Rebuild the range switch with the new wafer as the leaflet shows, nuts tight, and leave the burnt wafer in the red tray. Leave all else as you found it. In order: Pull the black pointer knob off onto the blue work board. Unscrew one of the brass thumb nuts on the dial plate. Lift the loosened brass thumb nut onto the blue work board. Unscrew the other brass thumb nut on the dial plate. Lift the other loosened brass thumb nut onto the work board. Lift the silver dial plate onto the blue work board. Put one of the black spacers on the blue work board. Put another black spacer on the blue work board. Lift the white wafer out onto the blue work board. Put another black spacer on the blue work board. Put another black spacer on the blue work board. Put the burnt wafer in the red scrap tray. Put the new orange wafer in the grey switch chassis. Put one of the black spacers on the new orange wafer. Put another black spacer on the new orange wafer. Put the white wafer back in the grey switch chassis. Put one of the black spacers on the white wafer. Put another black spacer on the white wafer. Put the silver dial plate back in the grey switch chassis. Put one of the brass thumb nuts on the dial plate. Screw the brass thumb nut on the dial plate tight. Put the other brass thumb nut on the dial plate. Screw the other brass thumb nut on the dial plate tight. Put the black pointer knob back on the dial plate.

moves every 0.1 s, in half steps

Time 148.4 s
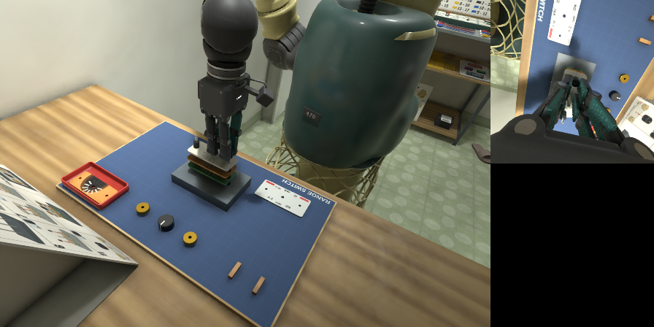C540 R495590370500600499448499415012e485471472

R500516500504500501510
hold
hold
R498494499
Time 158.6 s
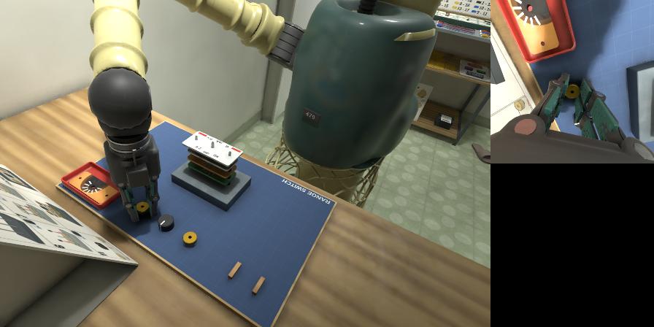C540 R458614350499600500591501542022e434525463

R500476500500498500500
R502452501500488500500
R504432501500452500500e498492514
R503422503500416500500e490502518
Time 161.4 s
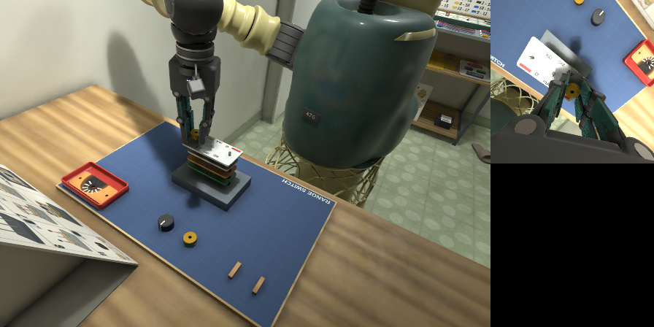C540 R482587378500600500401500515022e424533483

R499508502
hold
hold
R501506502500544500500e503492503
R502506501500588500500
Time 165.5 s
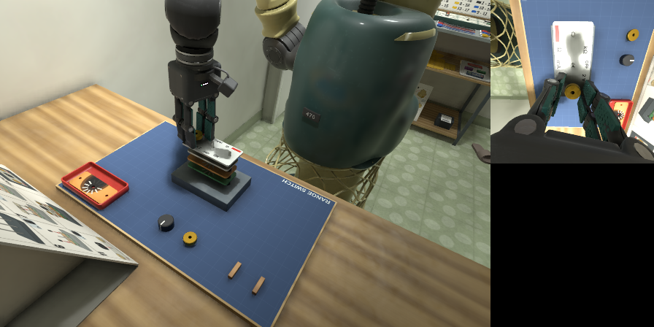C540 R482588378500600501430500429033e485469481

R500500500500398500500
R498500501500392500500e410550521
R502498499500392500500
R501500498500392500500e421556514
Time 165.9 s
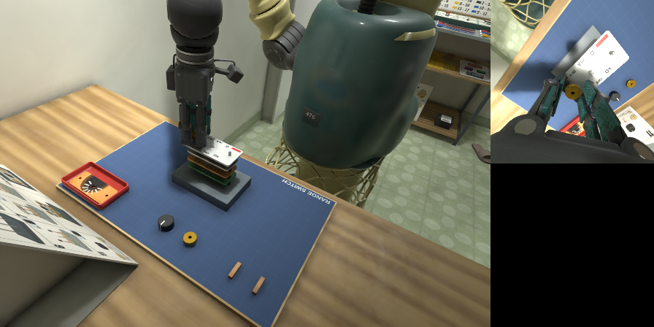C540 R482588378499600501502501400033e466479485

R500500500500390500500
R500500500501392498500e431558509
R502498499501392498500e434560505
R501500498500392500500
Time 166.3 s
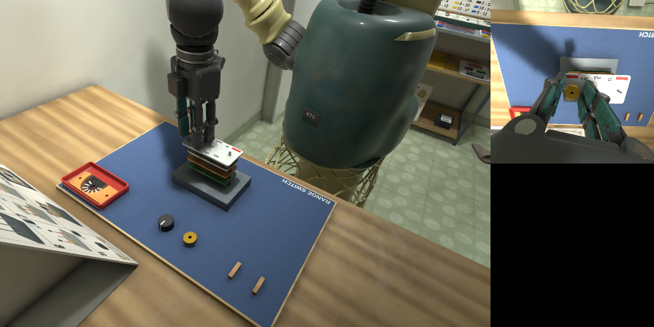C540 R482588378500600501576501435033e451492488

R500502500500392500500e450554500
R502500501500390500500
R500502500500392500500e457554498
R502500501500390500500
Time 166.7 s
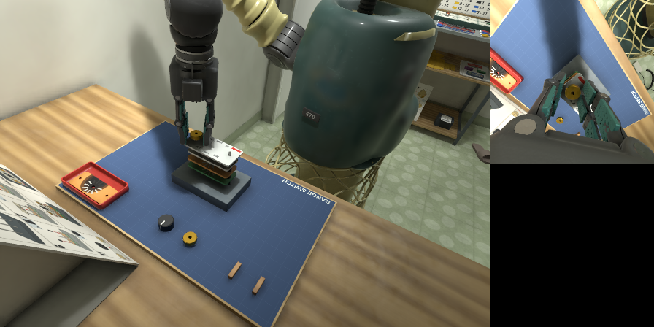C540 R482588378499600500599500513033e440503488

R502500499500392500500e464550494
R502500499500392500500
R500502500500392500500e469548493
R500500500500394500500
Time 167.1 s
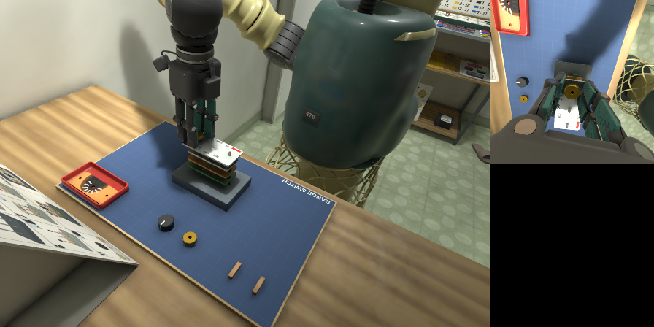C540 R482588378500600500557500582033e433514487

R500500500500398500500e477542493
R502500499500398500500
R500500500500396500500e479542492
R500500500500396500500
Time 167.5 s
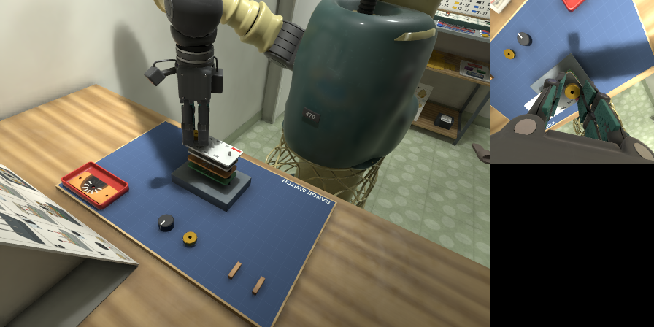C540 R482588378500600500482500598033e428523485

R500500500500396500500e482538490
R502500499500396500500e483540489
R502500499500396500500
R500500500500398500500e488534490
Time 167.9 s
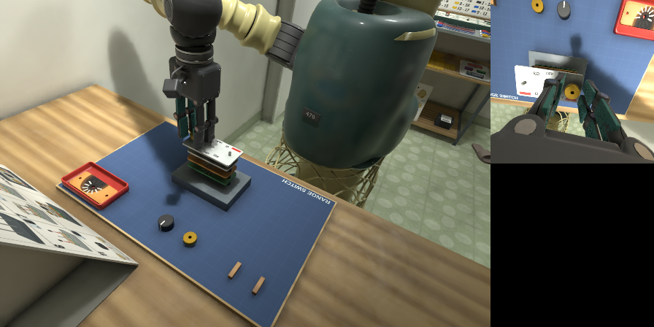C540 R482588378500600500417500556033e425530484

R502500501499406502500
R500502500499444502500
R502500499500482500467
hold
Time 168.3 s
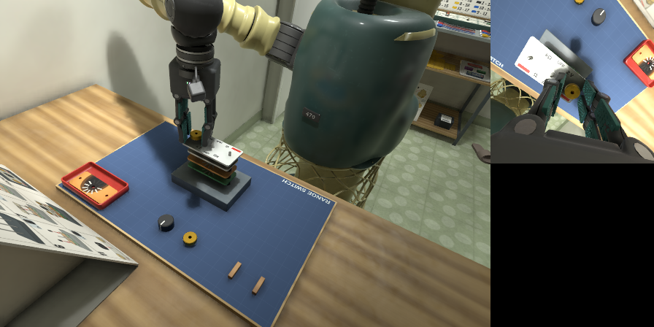C540 R482588378499600500401499515031e423534483

R500500500
hold
R500500500500510500500e499504498
R500500500500548500500e504492501
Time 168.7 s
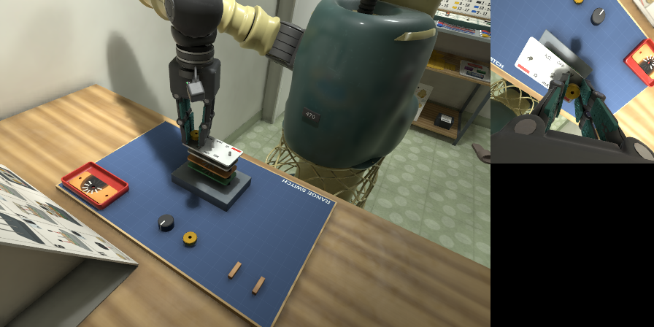C540 R482588378499600500402499518021e423534482

R500500500500586500500
R500500500500602500500e514466508
R500500500500604500500
R500500500500604500500e515464506
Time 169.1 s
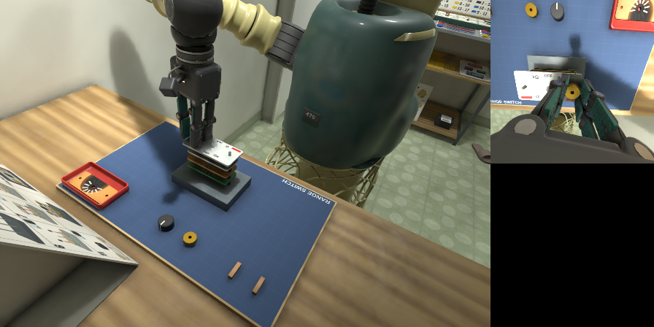C540 R482588378500600500430499571021e426527484

R502500501500606500500
R502500501500604500500e517464505
R502500501500604500500
R500500500500604500500e521462506
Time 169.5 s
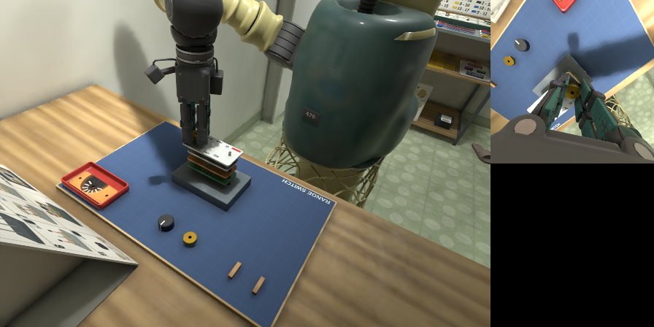C540 R482588378500600500502500600021e430519486

R500500500500604500500
R500500500500606500500e525458506
R502500501500606500500
R502500501500610500500e532454503
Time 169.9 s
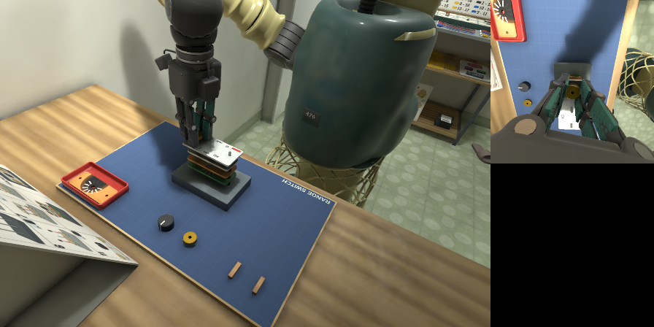C540 R482588378500600500580500560021e436510487

R502500501500610500500
R502500501500608500500e537452501
R502500501502610501500
R502500501502608501500e544450499
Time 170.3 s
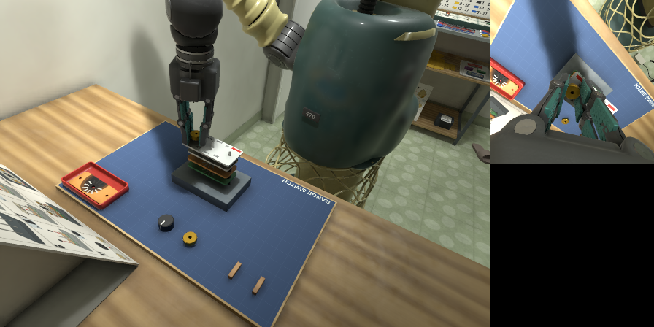C540 R482588378500600500598500480021e444499488

R502500501502608501500
R502500501500608500500e553446497
R502500501500608500500e556446496
R502500501502610501500e563444492
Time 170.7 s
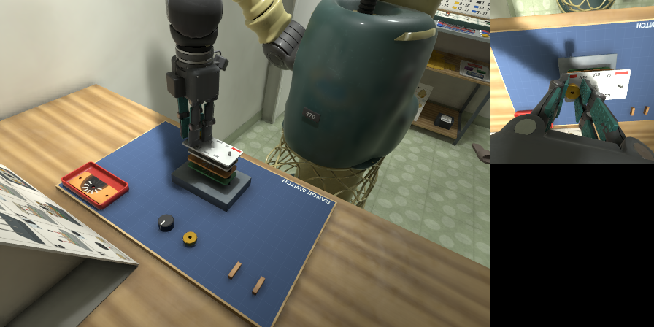C540 R482588378500600500552500415021e455488487

R502500501502610501500
R502500501502608501500e575446487
R502502501502610501500e578448484
R502502501502610501500e587448480
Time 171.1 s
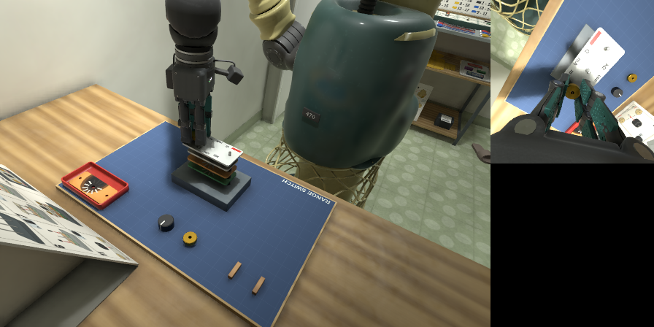C540 R482588378500600500471500404021e471476485

R502502501501608502500e593450476
R502502501501578502500
R502502501502534501500
hold
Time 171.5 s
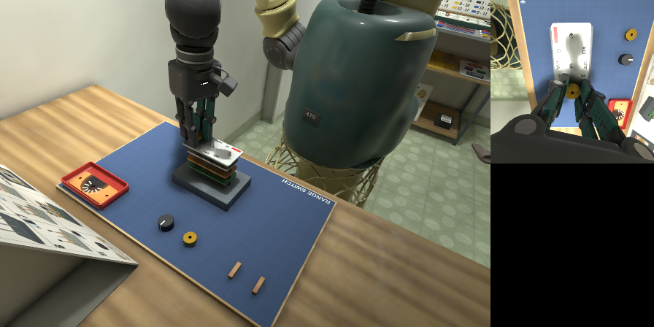C540 R482588378500600500424500435021e485468481

hold
R502500501502498501514
R502500501500498500511
hold
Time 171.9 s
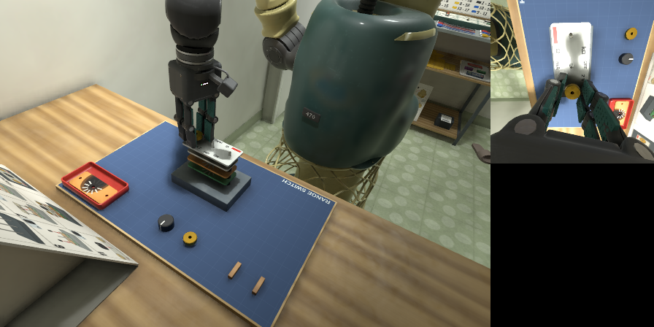C540 R482588378500600500424500435036e485468481

R500500500
R501500498502490501500
R501500498502450501500e455522510
R500500500500410500500
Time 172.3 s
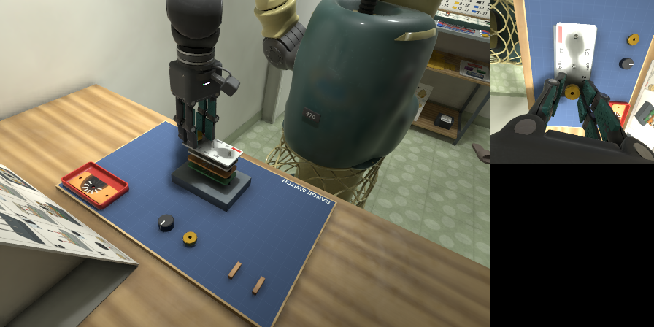C540 R482588378499600501436500424032e481470482

R498500501500392500500e410550521
R500500500500390500500
R502500499500392500500e419556513
R500500500501392498500
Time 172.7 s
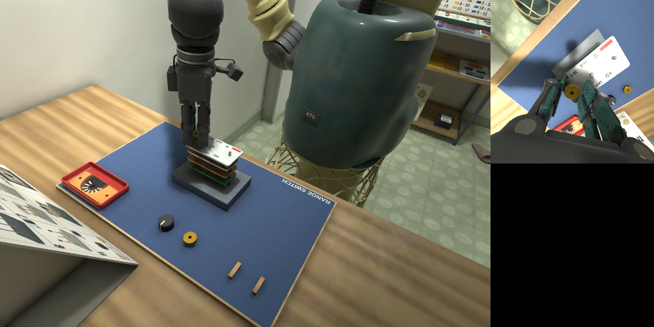C540 R482588378499600501513501401032e462482486

R498500499501392498500e431558507
R501500498500390500500e436558504
R502500501500392500500
R502500501500392500500e448556501
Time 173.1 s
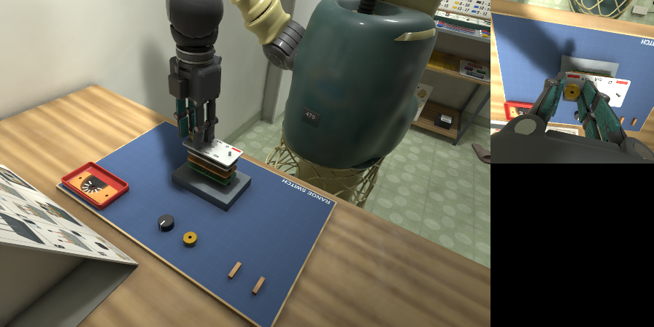C540 R482588378500600501582501443032e449494488

R500500500500390500500
R498502499500390500500e455554497
R500500500500390500500
R502502501500392500500e464550495
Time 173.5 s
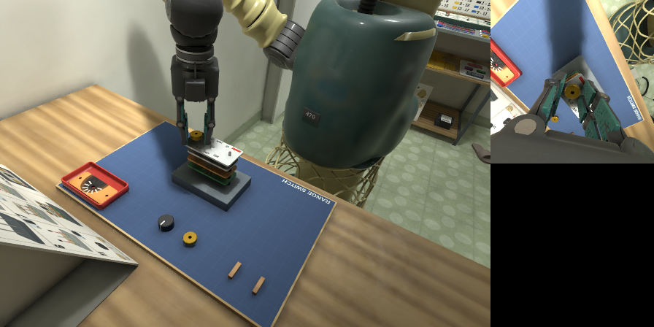C540 R482588378500600500599500513032e439505488

R502502499500392500500
R501500498500392500500e469548493
R500498500500392500500
R500500500500396500500e475544493
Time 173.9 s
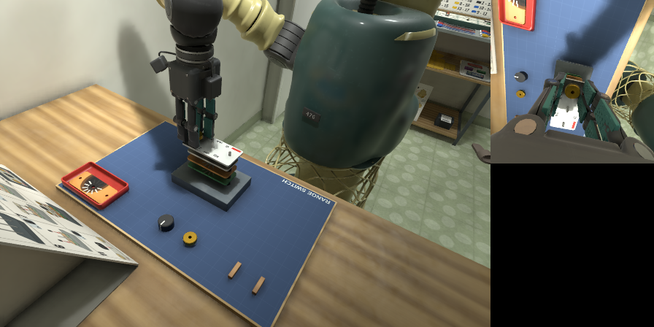C540 R482588378500600500549500587032e432515487

R502502501500398500500
R500502500500398500500e479542492
R500500500500396500500
R500500500500396500500e484538491
